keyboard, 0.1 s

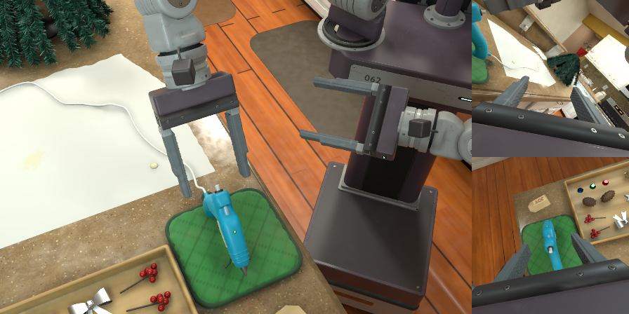R -34 569 449, 22 85 -48, -92 2 -39, 80. L 130 586 610, -92 10 38, 27 -54 80, 82. Camera 724, 0 76 65, 100 1 0

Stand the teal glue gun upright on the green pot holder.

R> a2 r7 w4
